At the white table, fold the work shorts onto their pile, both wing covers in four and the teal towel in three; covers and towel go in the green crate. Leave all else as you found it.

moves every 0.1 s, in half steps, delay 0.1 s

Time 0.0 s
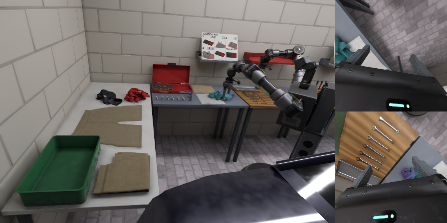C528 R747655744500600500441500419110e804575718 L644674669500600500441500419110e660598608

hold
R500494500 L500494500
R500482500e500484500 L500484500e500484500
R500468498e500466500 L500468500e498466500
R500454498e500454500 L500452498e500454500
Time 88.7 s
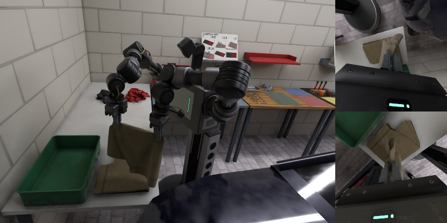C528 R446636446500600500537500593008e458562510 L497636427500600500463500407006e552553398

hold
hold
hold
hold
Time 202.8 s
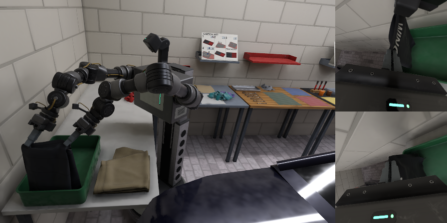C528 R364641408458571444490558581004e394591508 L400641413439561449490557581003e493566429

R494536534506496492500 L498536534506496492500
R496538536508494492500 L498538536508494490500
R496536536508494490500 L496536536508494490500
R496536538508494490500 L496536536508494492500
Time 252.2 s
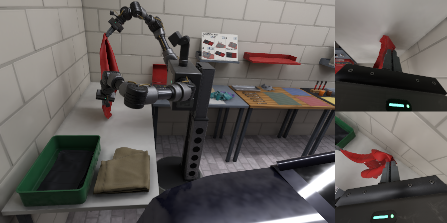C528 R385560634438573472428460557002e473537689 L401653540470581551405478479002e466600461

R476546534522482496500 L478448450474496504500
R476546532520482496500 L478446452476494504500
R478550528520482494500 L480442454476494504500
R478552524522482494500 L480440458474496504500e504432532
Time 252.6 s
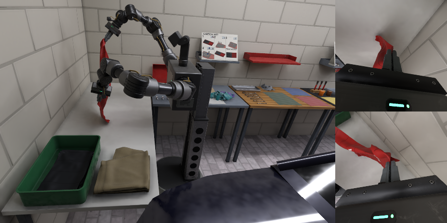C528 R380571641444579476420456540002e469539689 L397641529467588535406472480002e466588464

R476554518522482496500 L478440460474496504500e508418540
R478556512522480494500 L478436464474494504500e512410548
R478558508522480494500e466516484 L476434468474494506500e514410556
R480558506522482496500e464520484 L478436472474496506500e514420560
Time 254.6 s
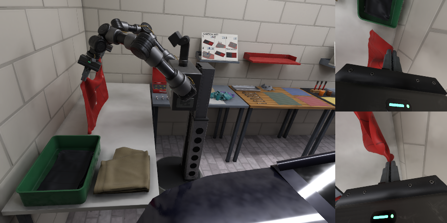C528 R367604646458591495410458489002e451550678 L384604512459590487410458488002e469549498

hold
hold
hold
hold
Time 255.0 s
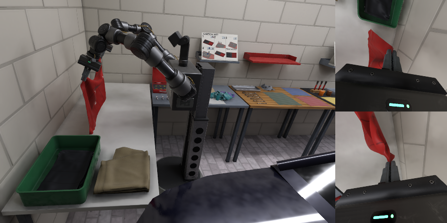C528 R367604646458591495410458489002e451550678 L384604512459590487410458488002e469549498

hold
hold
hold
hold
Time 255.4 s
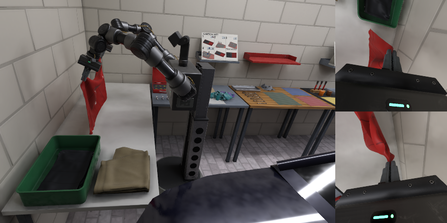C528 R367604646458591495410458489002e451550678 L384604512459590487410458488002e469549498

hold
hold
hold
hold
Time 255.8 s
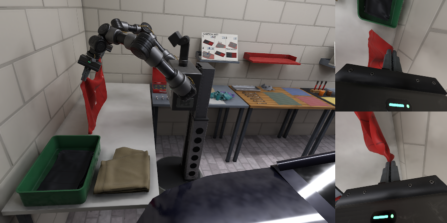C528 R367604646458591495410458489002e451550678 L384604512459590487410458488002e469549498

hold
hold
hold
hold
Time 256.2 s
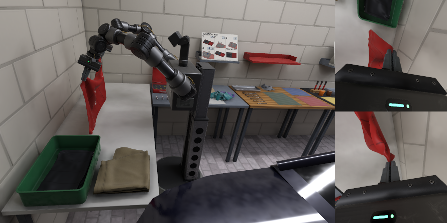C528 R367604646458591495410458489002e451550678 L384604512459590487410458488002e469549498

hold
hold
hold
hold
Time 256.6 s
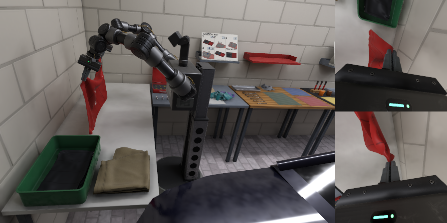C528 R367604646458591495410458489002e451550678 L384604512459590487410458488002e469549498

hold
hold
hold
hold
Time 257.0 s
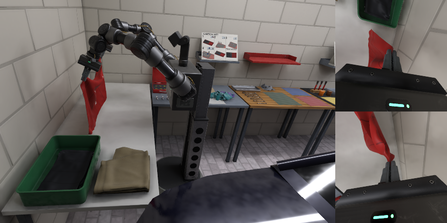C528 R367604646458591495410458489002e451550678 L384604512459590487410458488002e469549498

hold
hold
hold
hold
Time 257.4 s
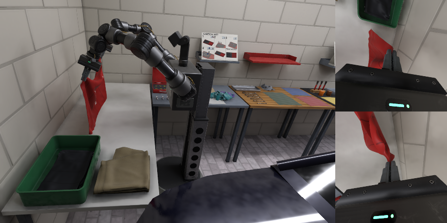C528 R367604646458591495410458489002e451550678 L384604512459590487410458488002e469549498

hold
hold
hold
hold
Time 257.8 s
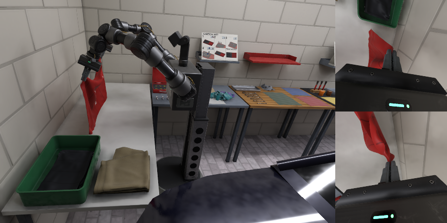C528 R367604646458591495410458489002e451550678 L384604512459590487410458488002e469549498

hold
hold
hold
hold
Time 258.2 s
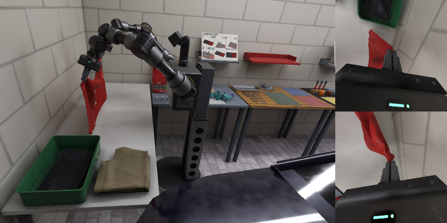C528 R367604646458591495410458489002e451550678 L384604512459590487410458488002e469549498

hold
hold
hold
hold
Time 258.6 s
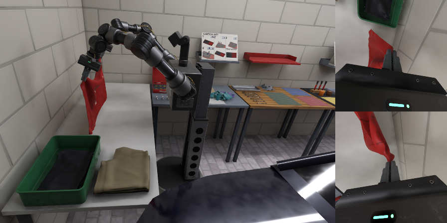C528 R367604646458591495410458489002e451550678 L384604512459590487410458488002e469549498

hold
hold
hold
hold
hold
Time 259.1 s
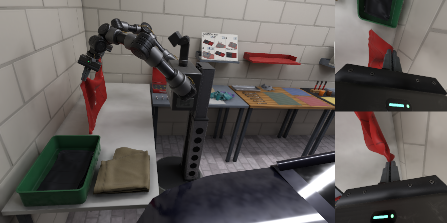C528 R367604646458591495410458489002e451550678 L384604512459590487410458488002e469549498

hold
hold
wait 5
R496502500 L496500498498500502500
R492502502500500502500 L492502498
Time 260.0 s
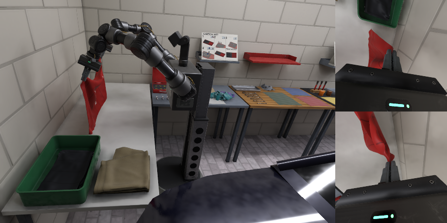C528 R367604646458591495410458489002e451550678 L384604512459590487410458488002e469549498

R486504504500500506500 L486504496500500504500
R482504504500500506500 L480504494500500506500
R476506506500500508500 L476504492498500508500
R472506506498500510500 L472504490498500510500
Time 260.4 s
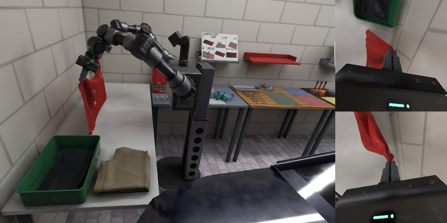C528 R364605646455589495412455489002e450551679 L381605511456589486412455489002e468550498

R466508506498500510500 L468506490498500512500
R462508508498500512500e480526510 L464508488498500512500
R460508508500500512500e482528512 L460508488498502514500
R460508510500500514500 L460508486498502514500
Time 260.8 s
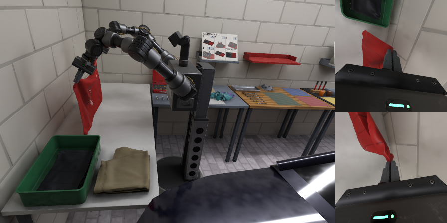C528 R356607648448585494415448489002e448554680 L374607509450585485415448490002e466553497

R464508508498500512500 L466508488500500512500
R470506506498500510500 L472506490500500510500
R476504504500500510500 L476504492498500508500
R480504504500500508500 L480504494498500508500
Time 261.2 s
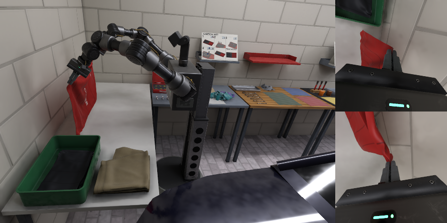C528 R349608649442581493420441490002e445558682 L366608506443581484420441491002e464556496

R484504504 L486502494
R490502504500500504500 L490500496500500504500
R496498500 L494500498
R500498500
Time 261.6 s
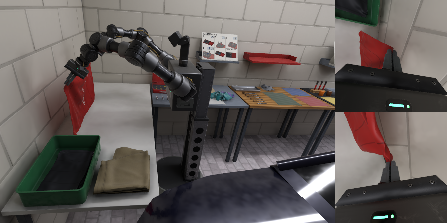C528 R346609650439579493422439490002e444560682 L363609505440579484422438491002e463558495

R500498500
hold
hold
hold
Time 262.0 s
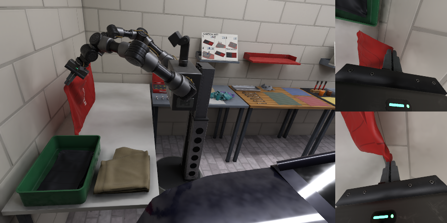C528 R346609650439579493422438490002e444560682 L363609505440578484422438491002e462558495

hold
hold
hold
hold
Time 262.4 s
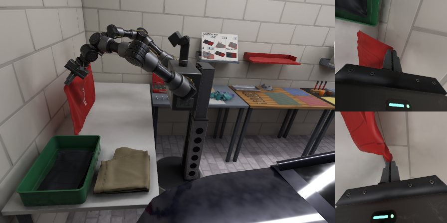C528 R346609650439579493422438490002e444560682 L363609505440578484422438491002e463558496

hold
hold
hold
hold
R500504500 L500504498
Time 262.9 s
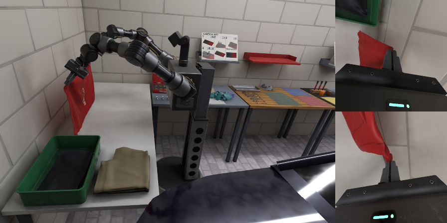C528 R346609650439579493422438490002e444560682 L363609505440578484422438491002e463558496

R498510500 L498512498
R494518502 L496520498
R492526502 L494526498
R494534502 L492530498
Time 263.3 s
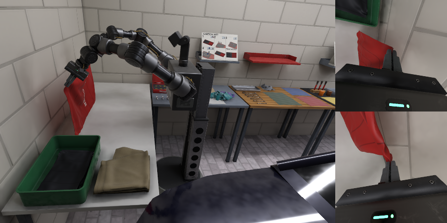C528 R345612650439579493422438490002e443561682 L363612505440578484422438491002e462559495

R496538502 L494536496e494512492
R500544504 L500546498
R506550504500500498500 L508550498500500498500
R518552502500498496500 L518552498502500496500
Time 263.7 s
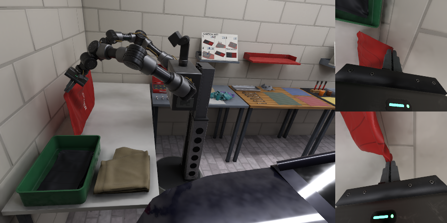C528 R344621650439579493422439490002e441565685 L362621504440579483422439491002e460562493

R528550504500500494500 L528550500502500494500
R538546504500500494500 L538546502
R544542506500500494500 L544540504500500496500
R548538506 L548538504500500494500
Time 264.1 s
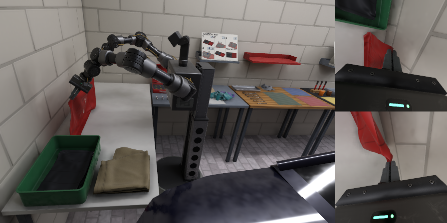C528 R350631651442581493419442490002e441569690 L368631505443581484420441490002e461566488

R548536508500500496500 L550536504500500494500e512500478
R548536506500500494500 L548536504500500496500e514498478
R550536506500500494500 L550536504500500496500
R550536506500500494500 L548536504502500494500
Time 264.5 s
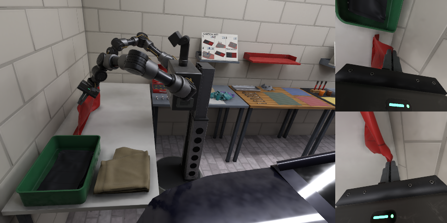C528 R360639653445583493418444490002e443571697 L378639506446582484418444490002e463566482

R548536506500500494500 L548536504502500494500
R546538504502500492500e504520524 L548538504500500492500
R546540504502500492500e502524522 L548540504500500490500
R546540504502500490500 L546540504502500490500
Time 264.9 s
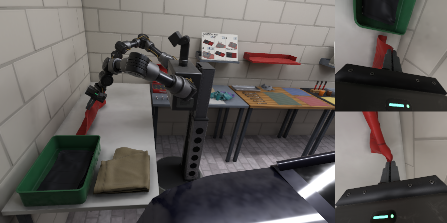C528 R371647654449586494415448489002e445574703 L389647507450585485415448490002e465568478

R548540506500500490500 L546540504502500490500
R548538504500498488500 L546540504500500490500
R550538504502498488500 L548540504500500488500
R548538506502500488500 L548538506502500488500e500506496
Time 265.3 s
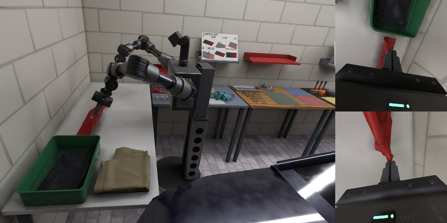C528 R381656655455589494412455489002e446577707 L399656508456588485412454490002e465570476

R548538506502500490500 L548538506502500488500
R550538506500500488500 L550538504502500488500
R550538506500500488500 L552536504502500488500
R550538504502500488500 L552536506500500490500
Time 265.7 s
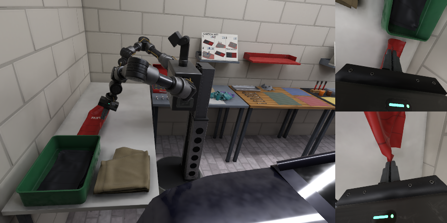C528 R391664657462592495408462489002e447580709 L409664509463592487408462489002e465572474

R550534504502500490500 L550536506500500490500
R552534506502500490500 L550534504502500488500
R552534506500500488500e502508508 L552532504502500488500e498508496
R554534506500500488500e502506506 L554534506502500488500
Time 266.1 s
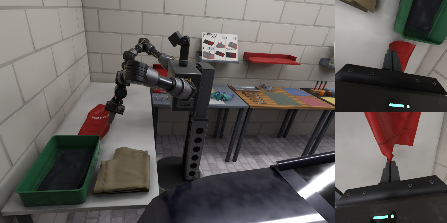C528 R402672658469595496406469488002e447583712 L420672510470595487406469488002e465575473

R554530506500500488500 L554532506502500488500
R554530506502500488500 L554530506502500488500
R554530506502500486500 L554530506504500486500
R554530506502500486500 L554530504506500486500
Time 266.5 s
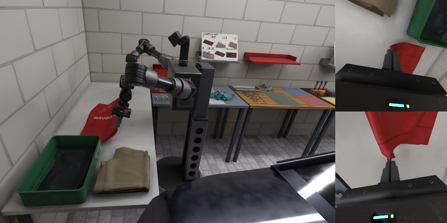C528 R413678659477597497403477488002e447585713 L431678512478597489403477488002e464578472

R556528504502500486500 L556528504506500486500
R556526504502500486500 L556526506504502488500e500536480
R558526506500500486500 L558528506504502488500e498538484
R556524506500500488500e502530514 L556526504504500486500
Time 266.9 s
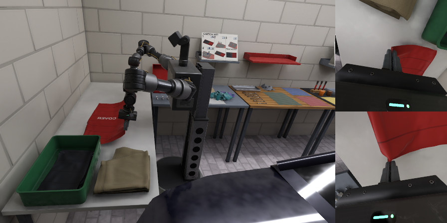C528 R425684661487599499402487488002e447588714 L443684514487599493402486488002e464583469

R554522506502500488500 L554522506504500486500
R548520506502500488500 L548520506504500488500
R542518506502500490500 L542516504504500492500
R536514502500500492500 L536514502504500492500
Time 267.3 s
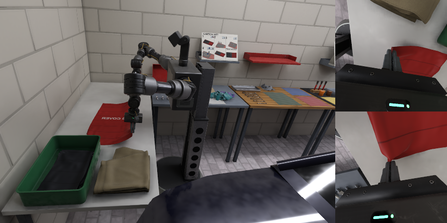C528 R436689662495600500401495488002e447593716 L454689515495600496401495488002e464588467

R528510502500500492500 L530512502502500492500
R522508502 L522508502502500494500
R516506502500500496500 L514504502
L508502500500500498500
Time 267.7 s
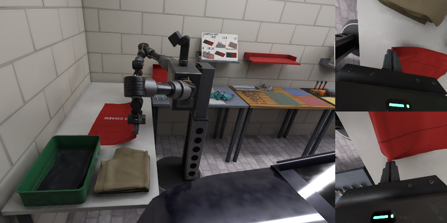C528 R441691663499600500401499488002e447595717 L459691515499600498401499488002e464591465

hold
R500500500
hold
hold
hold
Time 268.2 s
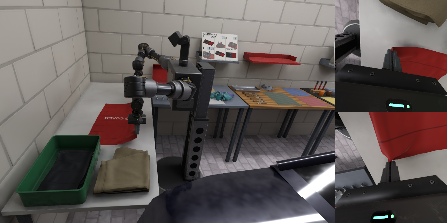C528 R442691663500600500401500488002e447595717 L460691515500600497401500488002e464591465

R498496500 L496496500
R496494500 L492492498
R490492500 L486488498
R488490500 L480484498502502500500
R484488500 L472480498
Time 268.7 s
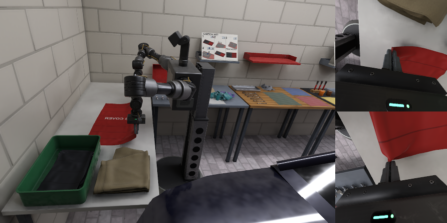C528 R441690663500600500401500487002e447594717 L458690515500600498401500488002e464590465

R480486498500502500500 L468476498
R474484498 L462474498
R468484498 L454474496502500500500e508478502
R466484500 L452476496502502500500
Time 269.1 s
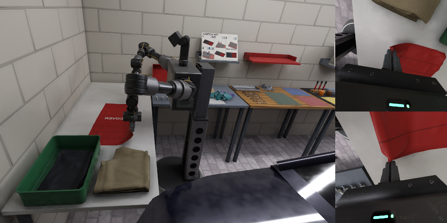C528 R436688663500600500401500488002e447593717 L451685515500600498401500489002e466587464

R466486500502502500500 L450478496
R464490498e492486488 L448482498500502500500
R462492498500502500500e492488486 L446488496500502500500
R460492500500502500500 L446490496
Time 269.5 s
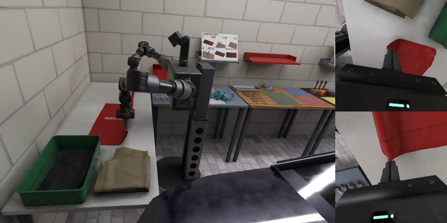C528 R429685662500600500401500489002e446590714 L441681514500600499401500490002e466584466

R458494500500502500500 L446492498500502500500
R458494498500504500500 L446492498
R458494498 L446492498500502502500
R458496498 L444494498500504502500
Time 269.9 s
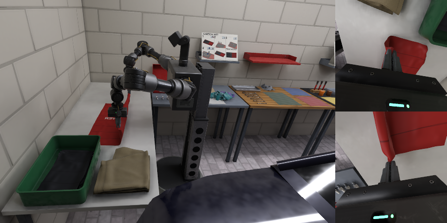C528 R420683662500600500400500491002e444589712 L429679513501600500400500491002e463583469

R458498500500502500500 L446498498
R458502500 L444500496500502500500
R458506498500502500500 L446504498e478502532
R458510498 L446510498
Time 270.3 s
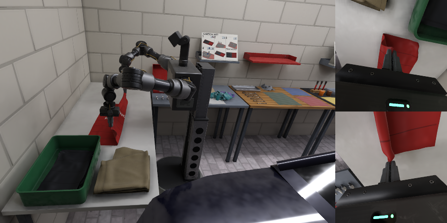C528 R411683661501600500400501493002e442590708 L417678512500600500400500493002e459584474

R458512498 L448514498
R460516500 L450520496500502500500
R460518498500502502500 L450522496
R462522498 L450526496
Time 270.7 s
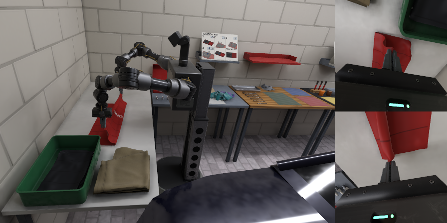C528 R402686661501600500400501493002e438592704 L406681511500600500400500494002e454587481

R464524500 L452526498
R464524500 L454528498e476538530
R464524498500502500500 L456530498500502502500e478540528
R466526498 L458534498
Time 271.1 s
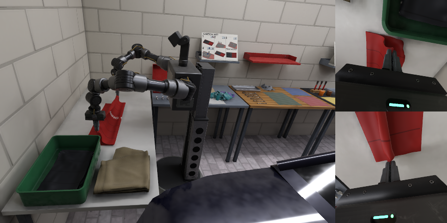C528 R394691660500600500400500494002e435595699 L396687511501600500400501494002e448593488

R468530500 L460536498
R470532500 L462540498
R474532500 L466540498e482552536
R478530500 L472538498
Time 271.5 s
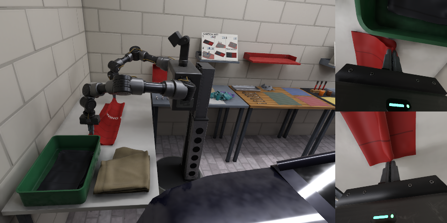C528 R387697660500600500400500495002e431600694 L387695510500600500400500495002e443602496

R482528498 L476536498
R486522498 L480528500
R492518500 L486524500
R492512502e496516496 L490518500
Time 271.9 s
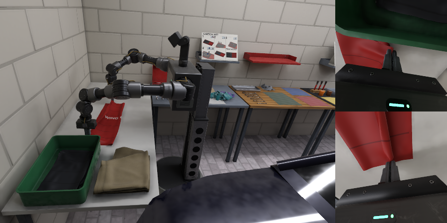C528 R383703659500600500400500495002e429605690 L382702510500600500400500495002e440611503

R494510500e498516494 L494514500e496528518
Le498522510
L500504500
hold
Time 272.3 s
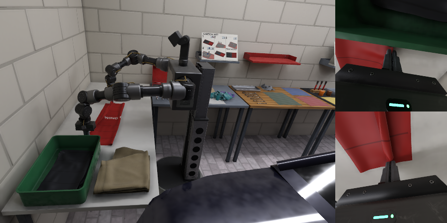C528 R382705660500600500400500495002e428607689 L380706509500600500400500495002e440616506

hold
hold
hold
R500500500
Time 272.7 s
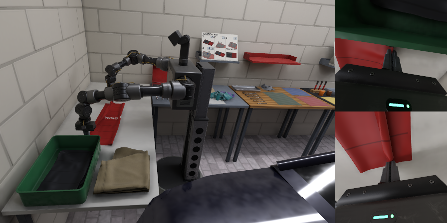C528 R382705659500600500400500495002e428607689 L380705510500600500400500495002e439616507

hold
hold
R500502500502500496500 L502500500500500498500
R498504500502500492500
R496506500502500486500 L500502500
